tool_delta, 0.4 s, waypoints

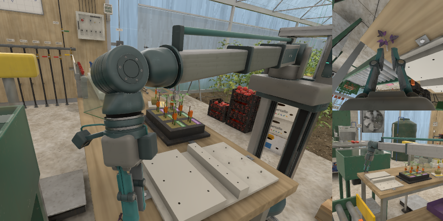R -36 261 216, 15 96 -25, 28 20 94, 16. Camera 1174, 2 35 94, 100 -7 0

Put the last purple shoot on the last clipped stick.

R500499501501499500500
